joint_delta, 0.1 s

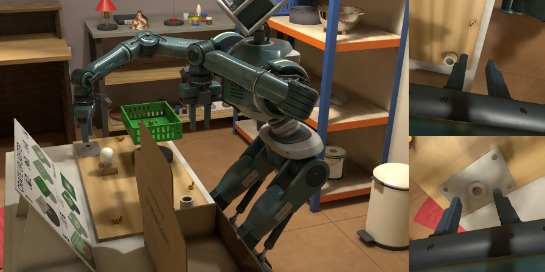R joints 102 15 -120 54 -65 76 -126, 606 -148 807, 0 -1 -100, 35 94 -1, 50. L joints 125 68 -98 124 -65 102 -33, 334 270 971, 1 -1 -100, -100 2 -1, 30. Torso joints 253. Base. Camera 783 1568 1522, -31 -87 -39, -94 34 0

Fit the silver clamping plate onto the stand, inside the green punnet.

R501503500503500496504500 L500499500500499501501500 B500500500
